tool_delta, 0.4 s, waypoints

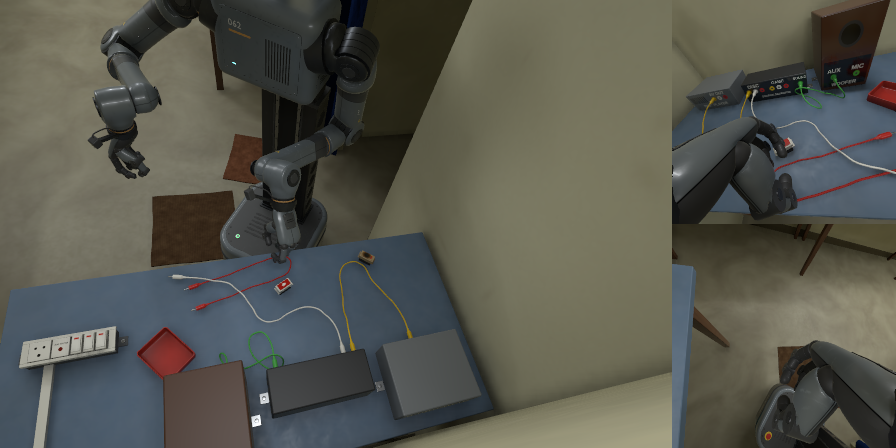R -395 880 669, 49 83 -28, -74 56 38, 6, tips 17 30 108, 25 62 109, 6 44 75, -13 40 67. L -34 953 513, -34 94 -9, -59 -14 80, 11, tips 17 -27 108, 26 -66 109, 6 -44 75, -13 -40 67. Base. Camera 1049, 13 83 54, 99 -15 0

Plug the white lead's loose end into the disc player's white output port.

R500501500500500500499t500500500i500500500m500500500r500500500 L500501500500500500501t500501500i500500500m500500500r500500500 B563494381
